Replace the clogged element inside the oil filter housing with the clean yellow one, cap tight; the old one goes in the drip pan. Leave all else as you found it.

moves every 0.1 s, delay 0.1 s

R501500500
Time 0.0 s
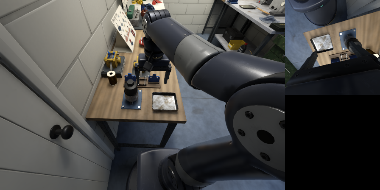C551 R507593338500600500400500501110e533526259

B500505500
B500518500
B500534500
B500543500
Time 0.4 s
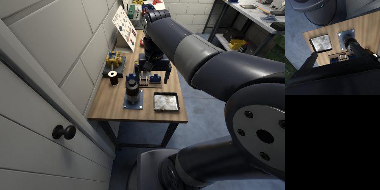C551 R513593340500600500400500500110e541525261

B500543499
B500533499
R502499500 B500518500
hold
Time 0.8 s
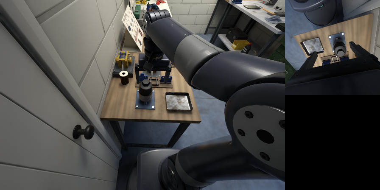C552 R510598340500600500400500499110e539530262

hold
hold
hold
hold
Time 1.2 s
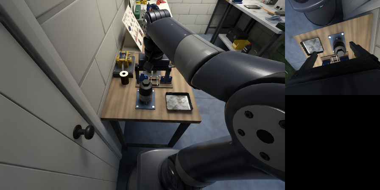C551 R509588344500600500400500499110e536520265

hold
R500500501500506500500
R499501504500514500500
R498503508500527500500
